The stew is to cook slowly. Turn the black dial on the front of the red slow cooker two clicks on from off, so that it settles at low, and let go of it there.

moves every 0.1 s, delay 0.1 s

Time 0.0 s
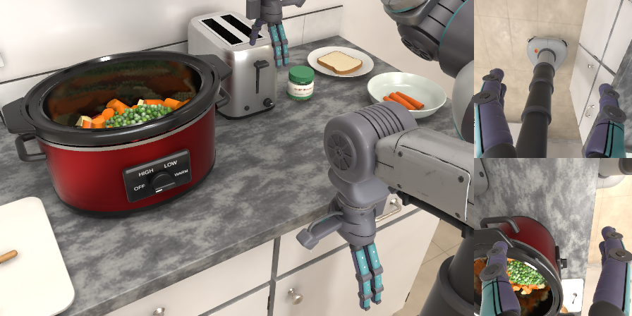C541 R513593437500600500552500415083t500450596i508549597m492549597e520522390 L531604328500600500448500585083t500550596i508451597m492451597e563547284

hold
Re502497502
Re506493505
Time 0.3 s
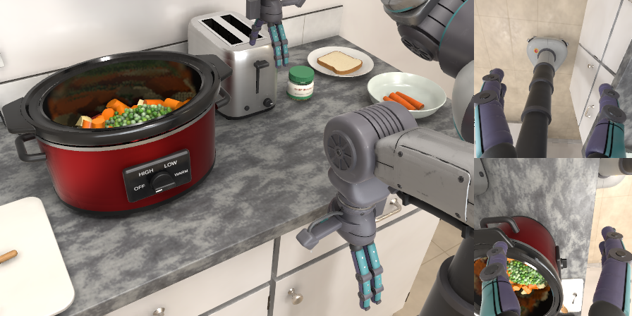C541 R513593437500600500552500415083t500450596i508549597m492549597e520522390 L531604328500600500448500585083t500550596i508451597m492451597e563547284

Re509490508
R506508501503497499500t500504500i500496500m500496500
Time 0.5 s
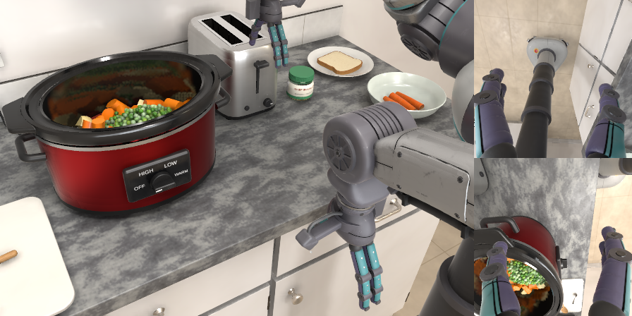C541 R513593437500600500552500415083t500450596i508549597m492549597e521520391 L531605328500600500448500585083t500550596i508451597m492451597e563547284

R513522502507494498500t500507500i500493500m500493500
R517533501510490496500t500510500i500490500m500490500
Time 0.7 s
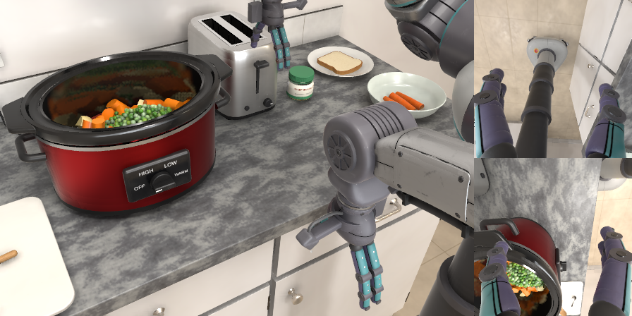C541 R514596437501600503554502416083t500452596i508547597m492547597e522519392 L531605328500600500448500585083t500550596i508451597m492451597e563547284

R518540497511487495500t500511500i500490500m500490500
R514543490509485494500t500509500i500489500m500489500
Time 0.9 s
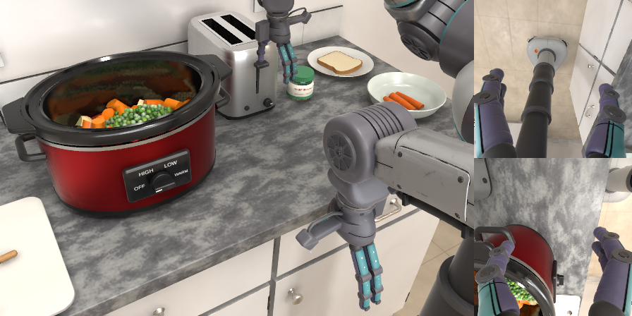C541 R518604438503599511561507421070t500459596i508540597m492540597e521520394 L531605328500600500448500585083t500550596i508451597m492451597e563547284

R507543481506484493500t500507500i500489500m500489500
R496539472504485494500t500505500i500495500m500495500
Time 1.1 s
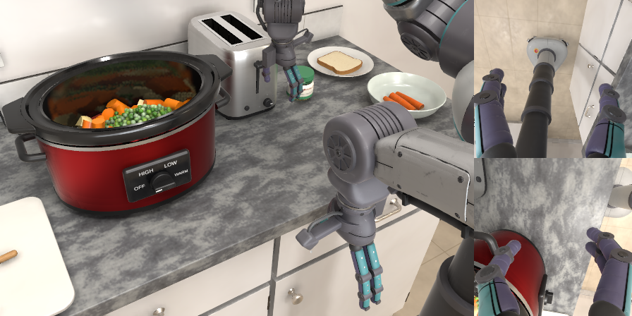C541 R521613435506598517570508429058t500464596i508534597m492534597e520522399 L531605328500600500448500585083t500550596i508451597m492451597e563547284

R486534465501487496500t500505500i500496500m500496500
R478527461500490500500t500504500i500500499m500500499
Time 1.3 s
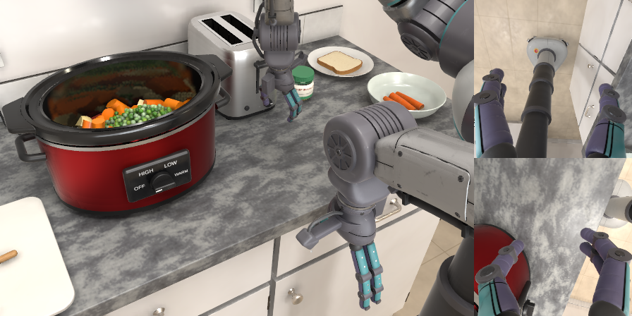C541 R519621429508598520577507437052t500467597i508530597m492530597e518525403 L531605328500600500448500585083t500550596i508451597m492451597e563547284

R472521460501492504500t500508500i500489499m500489499
R469516460503495508500t500497500i500499500m500499500e491513491
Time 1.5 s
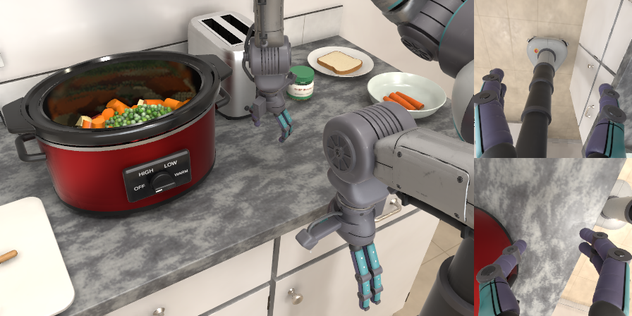C541 R514627420506598521582507443048t500470597i508529597m492529597e515529402 L531605328500600500448500585083t500550596i508451597m492451597e563547284

R467512461505498512500t500499499i500499500m500499500e492513491
R468509464507501514500t500503499i500498500m500498500e492514491
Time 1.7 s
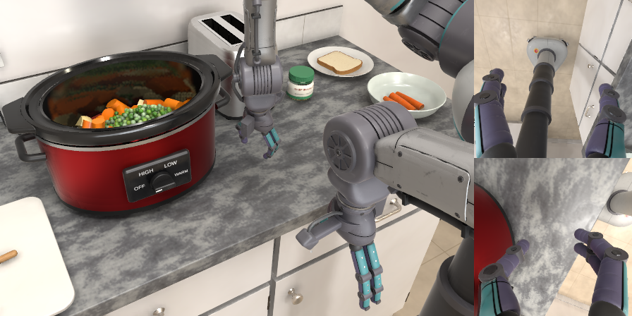C541 R508630411499597524583514446044t500470597i508525597m492525597e513532400 L531605328500600500448500585083t500550596i508451597m492451597e563547284

R471506470509502516500t500503500i500501500m500501500
R476505476511503516500
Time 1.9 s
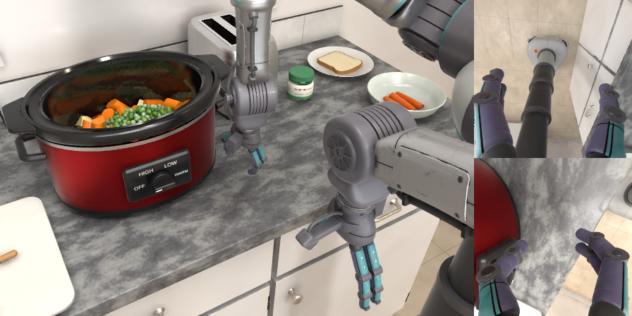C541 R501632404489595529580526446042t500472596i508525597m492525597e512535398 L531604328500600500448500585083t500550596i508451597m492451597e563547284

R479504480511503516500
R482504483511503515500
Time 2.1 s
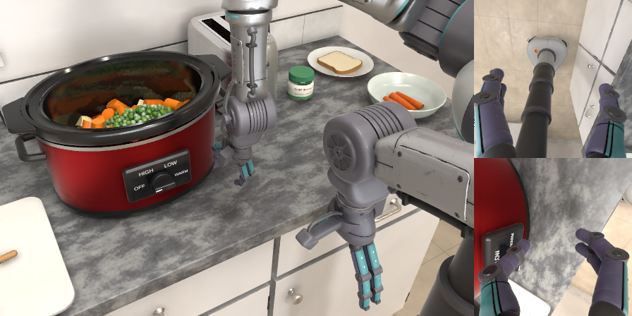C541 R496633399478590537575540447042t500472596i508526597m492526597e510538394 L531605328500600500448500585083t500550596i508451597m492451597e563547284

R484503485512503514500
R486503487512503514500
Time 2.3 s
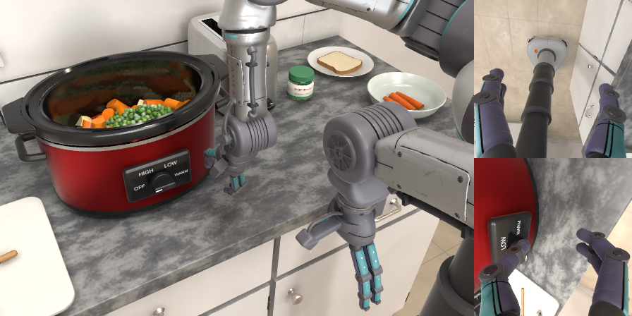C541 R492634396469584545568552449043t500472596i508527597m492527597e509542388 L531605328500600500448500585083t500550596i508451597m492451597e563547284

R487503489512503515500
R488503490513504514500
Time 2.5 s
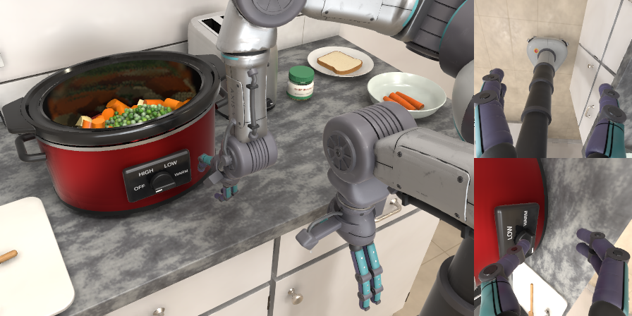C541 R489634393462576552561563452043t500472596i508527597m492527597e509546381 L531605328500600500448500585083t500550596i508451597m492451597e563547284

R488503491513504514500
R489503492513503514500
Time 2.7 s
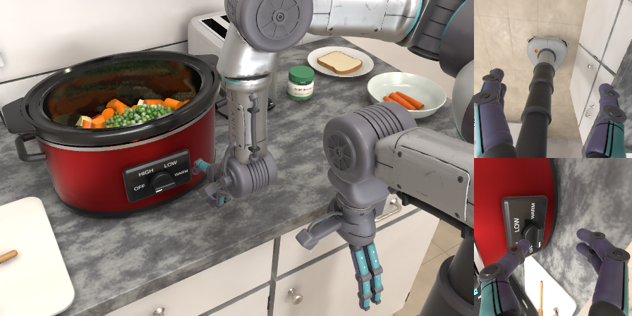C541 R486635391456566560552574457043t500472596i508527597m492527597e509550375 L531605328500600500448500585083t500550596i508451597m492451597e563547284

R490502493513503514500
R491502493513504513500
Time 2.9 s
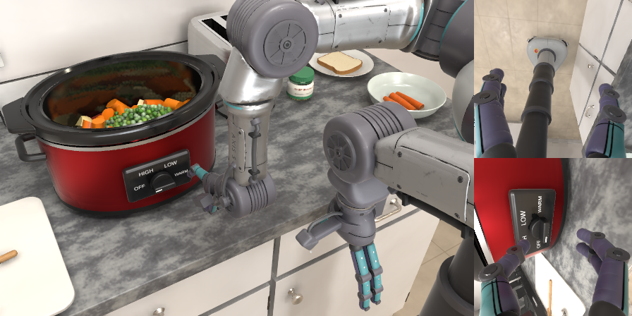C541 R484635390451555567543582463043t500472596i508527597m492527597e511555369 L531605328500600500448500585083t500550596i508451597m492451597e563547284

R491503494513504513500e506529489
R491503495513504513500
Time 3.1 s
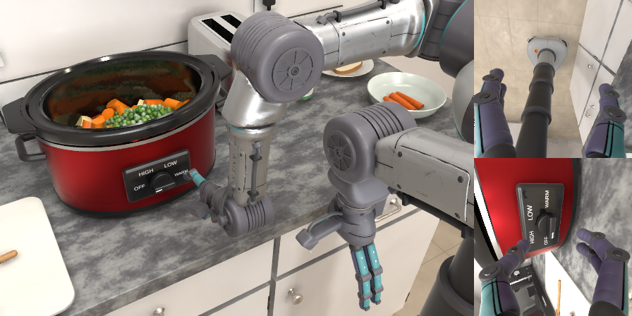C541 R482635388448544573534589470043t500472596i508527597m492527597e512561365 L531605328500600500448500585083t500550596i508451597m492451597e563547284

R492503496513504513500
R493503496514504513500
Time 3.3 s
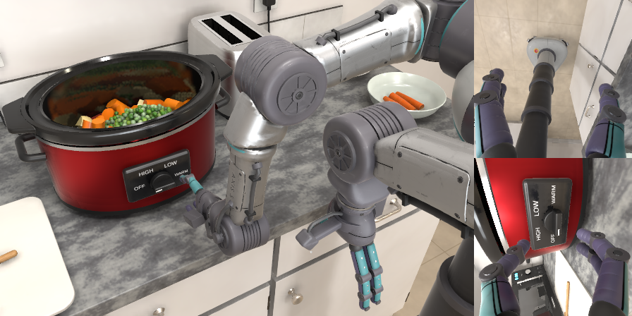C541 R480636387447532579524595478043t500472596i508527597m492527597e514567364 L531605328500600500448500585083t500550596i508451597m492451597e563547284

R493503496514504513500
R493502497512503512500
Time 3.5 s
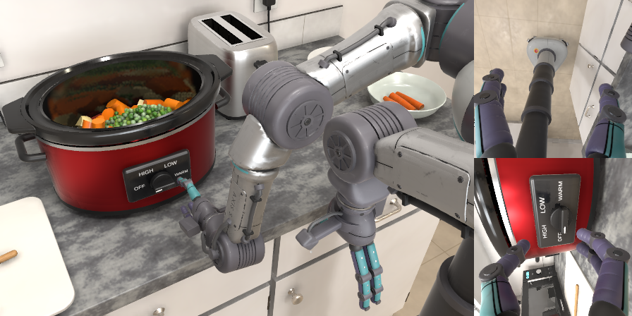C541 R478637386447518583513598487043t500472596i508527597m492527597e516574362 L531605328500600500448500585083t500550596i508451597m492451597e563547284

R494502498511503510500
R497501499507502507500
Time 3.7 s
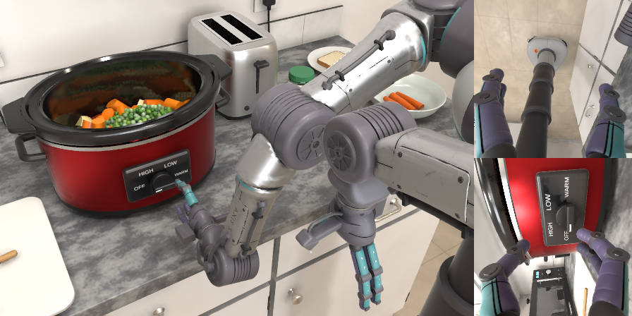C541 R477637386448506585505600495043t500472596i508527597m492527597e519582362 L531605328500600500448500585083t500550596i508451597m492451597e563547284

R499500500503501504500
R499499500501500501500
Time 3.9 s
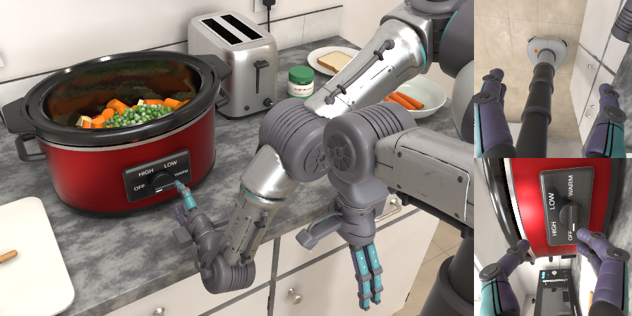C541 R477637386449500586500600500043t500472596i508527597m492527597e522588363 L531605328500600500448500585083t500550596i508451597m492451597e563547284

R500500500
hold
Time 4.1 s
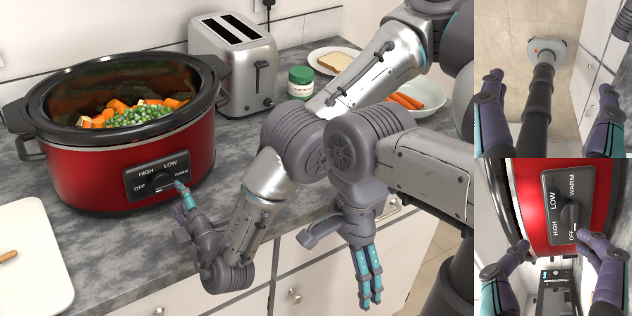C541 R476637386449500586500600500043t500472596i508527597m492527597e522589363 L531605328500600500448500585083t500550596i508451597m492451597e563547284

R500503500 L501502500
R500509500e500510501 L501509500e500509500
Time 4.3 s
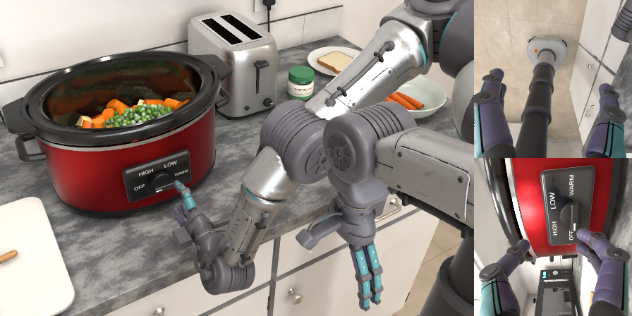C541 R476637386449500586500600500043t500472596i508527597m492527597e522589363 L531605328500600500448500585083t500550596i508451597m492451597e563547284

R500516500e499516500 L500517500e500517500
R500520500e498519499 L500519500e500521500
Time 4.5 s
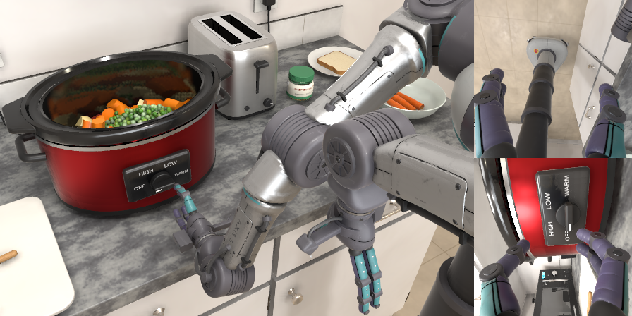C541 R477640386449500586500600500043t500472596i508527597m492527597e523591364 L531607328500600500448500585083t500550596i508451597m492451597e563548284

R500516500e498516499 L500516500e500517500
R500509500e499509500 L501509500e500510500
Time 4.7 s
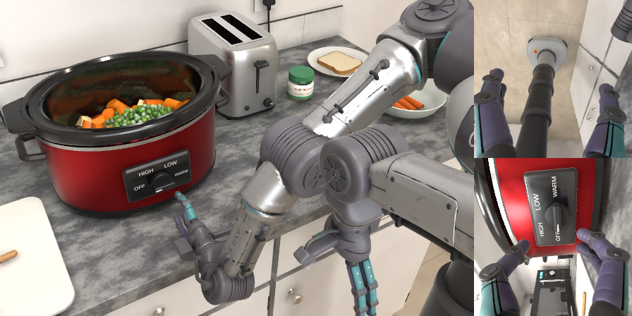C541 R476644386449500586500600500043t500472596i508527597m492527597e522595364 L531612328500600500448500585083t500550596i508451597m492451597e563553284

hold
hold
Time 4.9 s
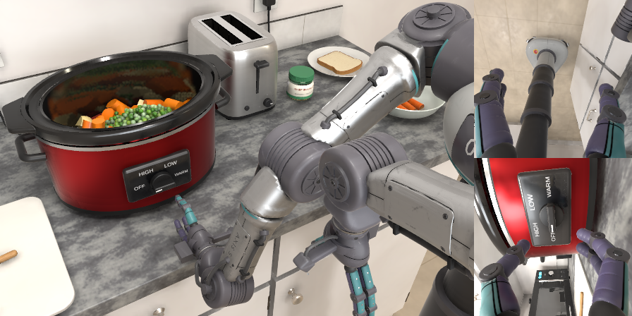C541 R476646386449500586500600500043t500472596i508527597m492527597e522597363 L531613328500600500448500585083t500550596i508451597m492451597e563555284

R496499509i500499500m500499500
R491498517500499500500t500504500i500496500m500496500
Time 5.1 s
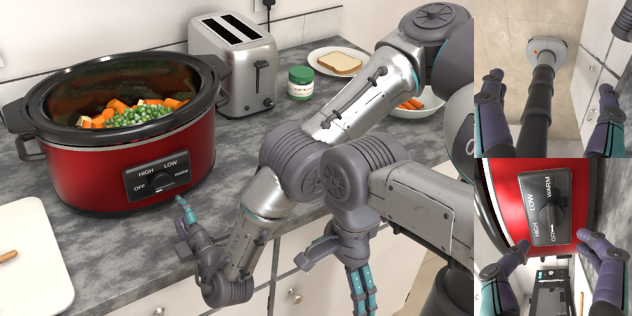C541 R476645386449500586500600500043t500472596i508527597m492527597e522597364 L531613328500600500448500585083t500550596i508451597m492451597e563555284

R488498522t500505500i500495500m500495500
R487499523i500495500m500495500
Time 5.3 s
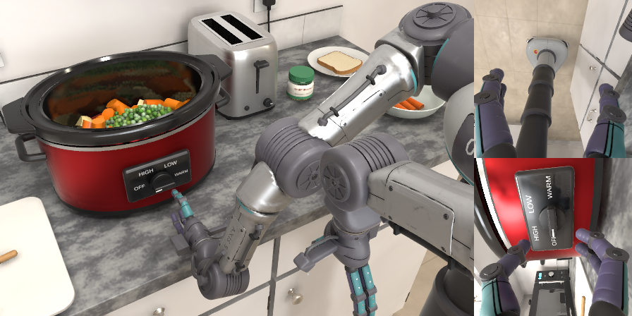C541 R474645390448500585500600500040t500474597i508525597m492525597e521597365 L531613328500600500448500585083t500550596i508451597m492451597e563555284

R488499521t500505500i500495500m500495500
R490499518500499500500t500506500i500495500m500495500
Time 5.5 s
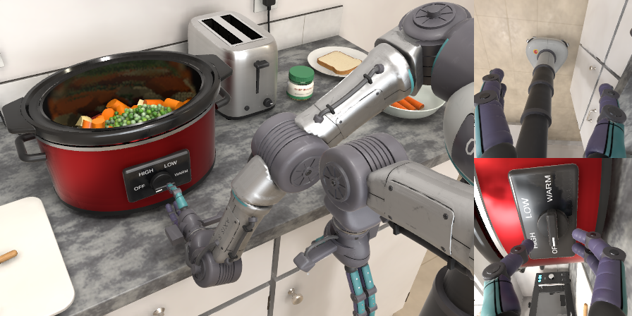C541 R471645395448500585500600500034t500477597i508522597m492522597e519597367 L531613328500600500448500585083t500550596i508451597m492451597e563555284

R492499514t500506500i500495500m500495500
R495500509t500506500i500495500m500495500
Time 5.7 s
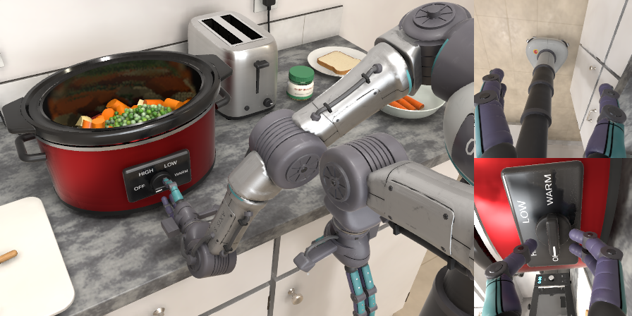C541 R469645398447500585500600500028t500480597i508520597m492520597e518597370 L531613328500600500448500585083t500550596i508451597m492451597e563555284

R498500506t500506500i500495500m500495500
R499500503t500506500i500495500m500495500
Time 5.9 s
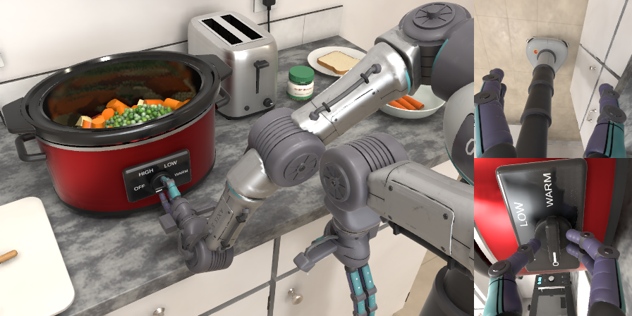C541 R468645400447500585500600500022t500484597i508517597m492517597e518597371 L531613328500600500448500585083t500550596i508451597m492451597e563555284

Rt500506500i500495500m500495500
Rt500506500i500495500m500495500
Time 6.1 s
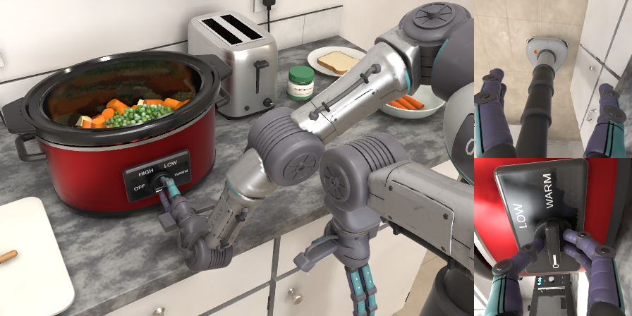C541 R467645401447500585500600500015t500487597i508514597m492514597e518597371 L531613328500600500448500585083t500550596i508451597m492451597e563555284

Rt500506500i500495500m500495500
Rt500503500i500495500m500495500
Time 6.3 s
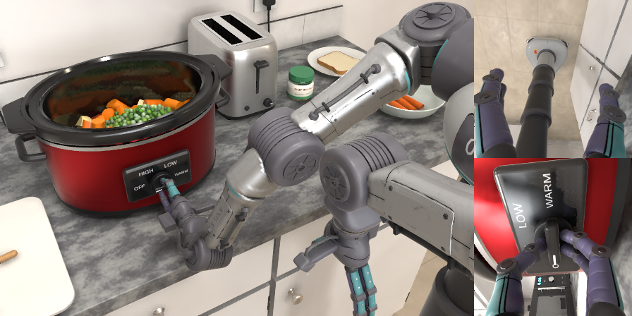C541 R467645401447500585500600500010t500490597i508511597m492511597e518597371 L531613328500600500448500585083t500550596i508451597m492451597e563555284

R500500500499500502500t500501499i500494500m500494500
R500500500495500509500t500509496i500495498m500495498
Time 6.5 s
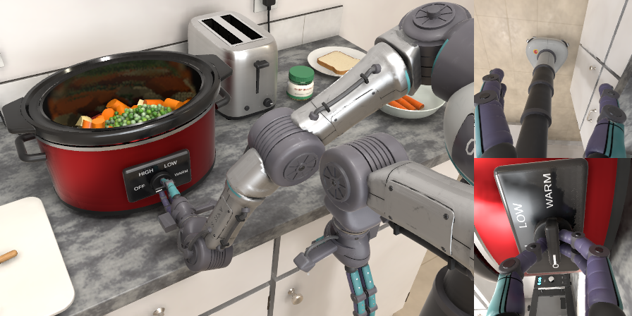C541 R467645400447500585500600500008t500490597i508510598m492510598e518597371 L531613328500600500448500585083t500550596i508451597m492451597e563555284

R500499500490500517500t500519490i500488494m500488494
R500499500484500527500t500527482i500482490m500481489
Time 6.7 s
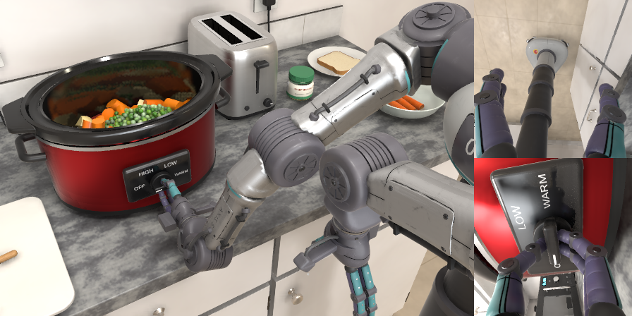C541 R467645400447500585492600495007t500491597i508509597m492510598e518598371 L531613328500600500448500585083t500550596i508451597m492451597e563555284

R500500500480500534500t500527480i500481489m500478487
R500500500477500539500t500526481 L500500500
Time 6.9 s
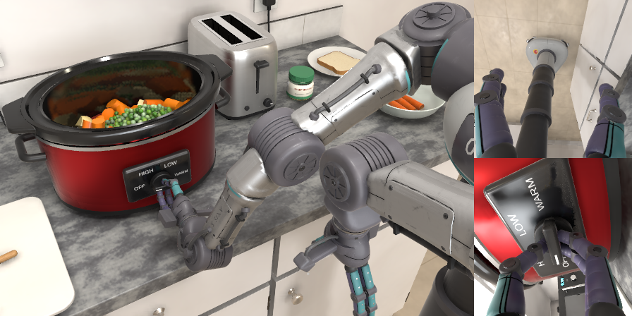C541 R467645401447500585471594482005t500492596i508508597m492510597e518597371 L531613328500600500448500585083t500550596i508451597m492451597e563555284

R500500500475500542500e498499502
R500500500474500544500
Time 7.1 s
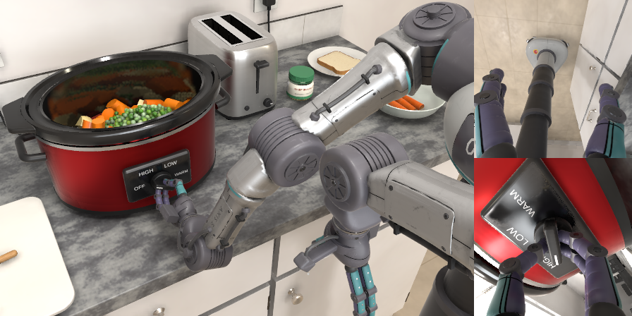C541 R467645401447500585446577466005t500492596i508508597m492510597e518597371 L531613328500600500448500585083t500550596i508451597m492451597e563555284

R500500500474500545500
R500500499474500545500
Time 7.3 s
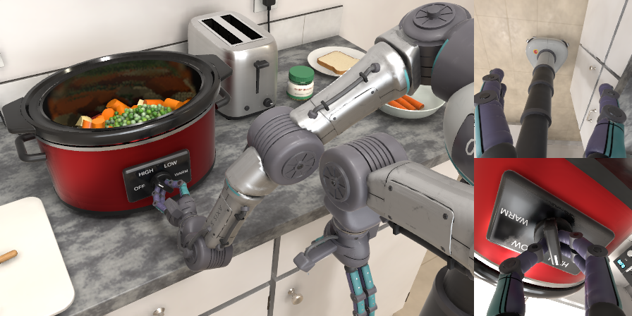C541 R467645401447500585426548454005t500493596i508508597m492509597e518597372 L531613328500600500448500585083t500550596i508451597m492451597e563555284

R500499499475500544500
R500499500476500541500
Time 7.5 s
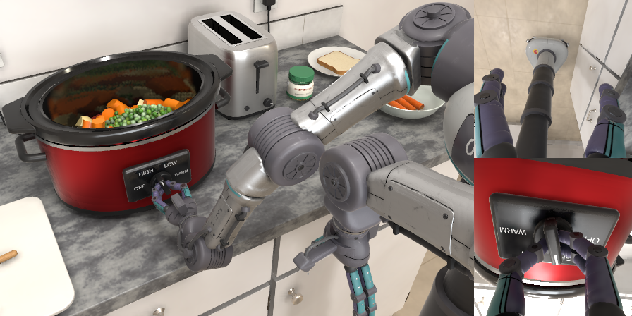C541 R467645401447500585416513448005t500492596i508508597m492509597e518597371 L531613328500600500448500585083t500550596i508451597m492451597e563555284

R500499500478500538500
R500499499482500531500e499500503
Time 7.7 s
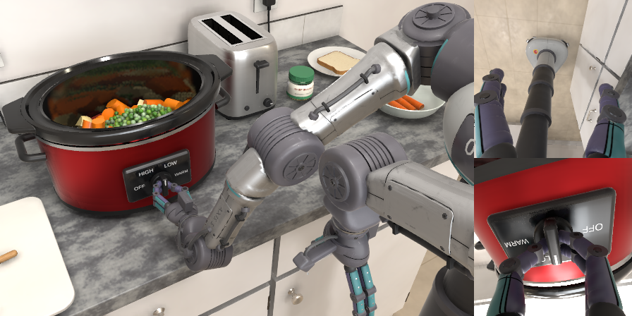C541 R467645401447500585417479449005t500493596i508508597m492509597e518597371 L531613328500600500448500585083t500550596i508451597m492451597e563555284

R500499499486500524500
R500499500492500513500
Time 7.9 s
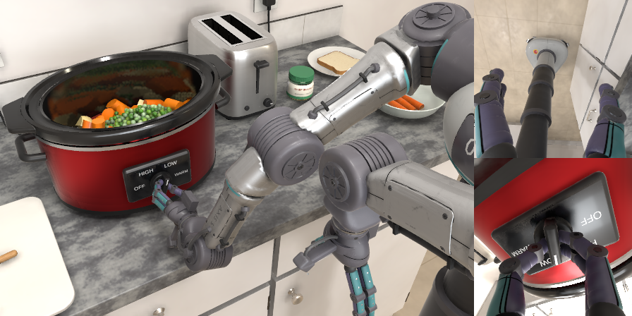C541 R467645401447500585423456453005t500492596i508508597m492509597e518597372 L531613328500600500448500585083t500550596i508451597m492451597e563555284

R500499500498500505500
hold
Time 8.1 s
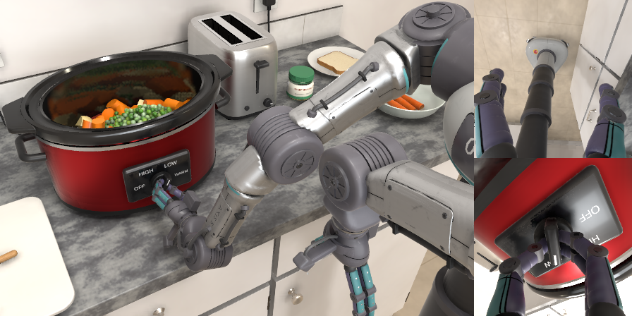C541 R467645401447501585427448455005t500492596i508508597m492509596e518597372 L531613328500600500448500585083t500550596i508451597m492451597e563555284

hold
hold
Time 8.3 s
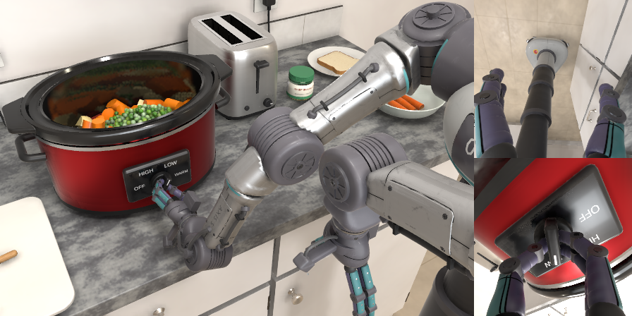C541 R467645401447500585427448455005t500492596i508508597m492509596e518597372 L531613328500600500448500585083t500550596i508451597m492451597e563555284

hold
R500498499
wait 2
R500498500500500500500
hold
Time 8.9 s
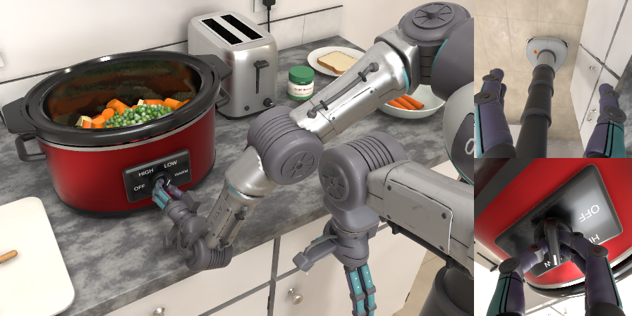C541 R467645401447500585427448455005t500492596i508508597m492509596e518597372 L531613328500600500448500585083t500550596i508451597m492451597e563555284

hold
R501498499t500514493i500490496m500489496
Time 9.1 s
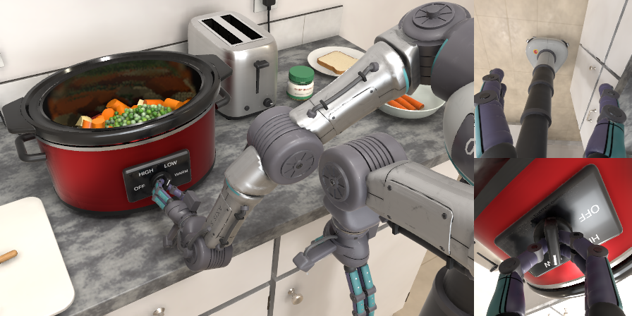C541 R467645401447500585427448455005t500492596i508508596m492509596e518597372 L531613328500600500448500585083t500550596i508451597m492451597e563555284

R502498497t500501500i500500501m500500501
R503499495t500499500i500501500m500501500
R505499492
